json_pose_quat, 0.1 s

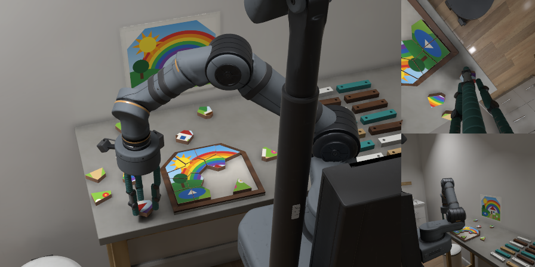R 356 356 821, 0 0 -100, -100 -8 0, 41. Base. Camera -728 488 1947, 74 -19 -64, -27 -96 -2
{"arm": {"position": [0.356, 0.356, 0.821], "rotation": [0.002, -0.736, 0.677, -0.001], "gripper": 0.041}, "base": [0.000, 0.000, 0.000]}

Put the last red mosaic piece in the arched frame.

{"arm": {"position": [0.359, 0.350, 0.840], "rotation": [0.001, -0.766, 0.643, -0.001], "gripper": 0.032}}
